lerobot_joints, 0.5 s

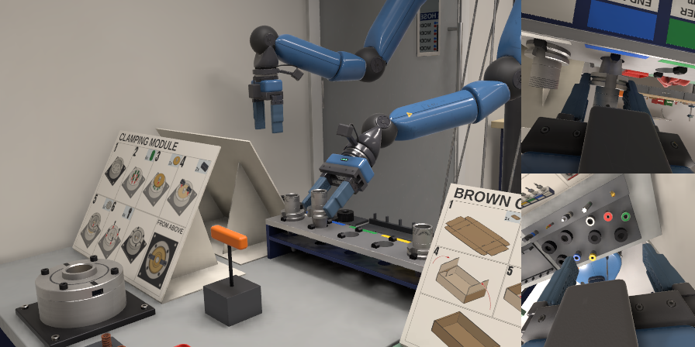R joints 3 28 83 0 -111 -3, 592 -246 239, 0 0 -100, 0 -100 0, 94. L joints -12 15 65 -39 -34 -130, 688 170 128, 80 20 -57, -24 97 0, 49. Torso joints 784. Base. Camera 1239 1097 427, -41 -89 -21, -90 43 -5
{"right_j1.pos": 3.4, "right_j2.pos": 27.7, "right_j3.pos": 83.1, "right_j4.pos": 0.0, "right_j5.pos": -110.9, "right_j6.pos": -3.4, "right_grip.pos": 100, "left_j1.pos": -11.8, "left_j2.pos": 15.4, "left_j3.pos": 64.6, "left_j4.pos": -39.3, "left_j5.pos": -34.1, "left_j6.pos": -130.4, "left_grip.pos": 52, "t1.pos": 784.4, "forward.pos": 0.0, "left.pos": 0.0, "turn_left.pos": 0.0}

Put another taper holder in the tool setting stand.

{"right_j1.pos": 3.4, "right_j2.pos": 27.8, "right_j3.pos": 83.0, "right_j4.pos": 0.0, "right_j5.pos": -110.8, "right_j6.pos": -3.4, "right_grip.pos": 100, "left_j1.pos": -11.9, "left_j2.pos": 16.8, "left_j3.pos": 58.4, "left_j4.pos": -44.2, "left_j5.pos": -30.6, "left_j6.pos": -124.5, "left_grip.pos": 68, "t1.pos": 784.6, "forward.pos": 0.0, "left.pos": 0.0, "turn_left.pos": 0.0}
